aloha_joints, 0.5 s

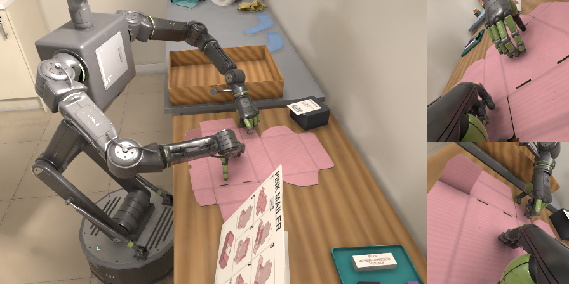R joints 61 26 -72 69 99 -64 -66, 514 -60 795, 2 4 -100, -9 100 3, 96, tips 16 -13 123, 21 106 124, 4 107 125, -13 107 122, -28 104 102. L joints 62 49 -87 89 89 -26 -27, 529 163 782, 15 -11 -98, -56 81 -18, 31, tips 15 -14 107, 16 -77 108, 6 -44 74, -10 -40 66, -21 -39 60. Torso joints 398. Base. Camera 745 -954 1639, -24 74 -62, 96 28 -3
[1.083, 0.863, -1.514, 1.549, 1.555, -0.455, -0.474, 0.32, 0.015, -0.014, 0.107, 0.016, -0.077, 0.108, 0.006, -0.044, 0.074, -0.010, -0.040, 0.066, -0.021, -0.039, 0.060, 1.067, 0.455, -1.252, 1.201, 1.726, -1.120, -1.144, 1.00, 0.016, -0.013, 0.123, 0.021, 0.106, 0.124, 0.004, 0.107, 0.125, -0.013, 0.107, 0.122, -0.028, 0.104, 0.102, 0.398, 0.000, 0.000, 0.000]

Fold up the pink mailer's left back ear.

[0.781, 0.907, -1.138, 1.595, 2.027, -0.331, -1.067, 0.29, 0.017, -0.018, 0.106, 0.016, -0.078, 0.107, 0.006, -0.044, 0.074, -0.010, -0.040, 0.066, -0.021, -0.038, 0.059, 1.058, 0.444, -1.274, 1.181, 1.705, -1.118, -1.129, 0.92, 0.021, -0.004, 0.126, 0.021, 0.106, 0.124, 0.002, 0.102, 0.127, -0.013, 0.107, 0.122, -0.028, 0.104, 0.102, 0.398, 0.000, 0.000, -0.001]
